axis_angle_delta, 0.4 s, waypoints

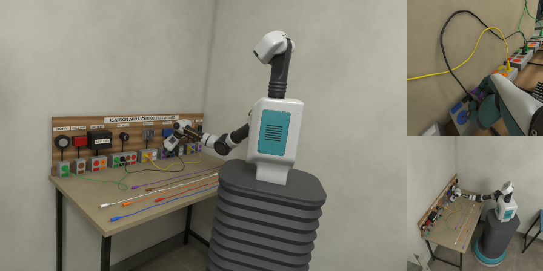R 587 -526 51, 35 -62 -71, 37 78 -50, 8, tips 21 31 106, 18 63 108, 7 44 64, -10 42 57, -22 41 52. Base. Camera 36 997 555, 21 -95 -22, -96 -24 12

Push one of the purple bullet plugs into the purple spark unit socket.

position: 0.9 8.1 1.9; rotation: 0.39 -0.06 0.92 11.5; gripper: 1.0; thumb: -0.4 -0.2 0.0; index: -0.1 0.2 0.0; middle: 0.0 -0.1 0.9; ring: 0.0 -0.2 0.8; little: 0.1 -0.2 0.7
base: 0.0 0.0 0.0
